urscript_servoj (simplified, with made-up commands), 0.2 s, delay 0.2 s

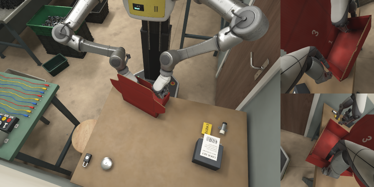R joints 56 40 -89 121 36 -57 39, 468 -12 892, -5 -17 -98, 43 89 -17, 14, tips 15 29 134, 16 71 135, 7 47 79, -11 44 71. L joints 84 60 -122 131 24 -55 73, 510 199 955, -1 36 -93, -76 60 24, 4, tips 16 -35 133, 17 -64 134, 7 -47 79, -11 -43 70. Torso joints 842. Base. Camera 1036 279 1808, -49 -21 -84, -28 96 -7
right: servoj([0.9773, 0.7033, -1.5574, 2.1115, 0.6347, -0.9862, 0.6728])
right: rq_move(220)
right: set_thumb([0.015, 0.029, 0.134])
right: set_index([0.016, 0.071, 0.135])
right: set_middle([0.007, 0.047, 0.079])
right: set_ring([-0.011, 0.044, 0.071])
left: servoj([1.4637, 1.0421, -2.1226, 2.2926, 0.4265, -0.9546, 1.2797])
left: rq_move(244)
left: set_thumb([0.016, -0.035, 0.133])
left: set_index([0.017, -0.064, 0.134])
left: set_middle([0.007, -0.047, 0.079])
left: set_ring([-0.011, -0.043, 0.070])
set_torso([0.842])
set_base([0.000, 0.000, 0.0000])

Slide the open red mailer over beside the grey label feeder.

right: servoj([0.9770, 0.7044, -1.5570, 2.1134, 0.6348, -0.9865, 0.6733])
right: rq_move(221)
right: set_middle([0.007, 0.048, 0.079])
left: servoj([1.5326, 1.0707, -2.1859, 2.1865, 0.5037, -0.6088, 0.9672])
left: rq_move(223)
left: set_thumb([0.015, -0.029, 0.134])
left: set_index([0.017, -0.072, 0.136])
left: set_middle([0.007, -0.047, 0.080])
left: set_ring([-0.011, -0.043, 0.071])
set_torso([0.841])
set_base([0.000, 0.000, 0.0003])
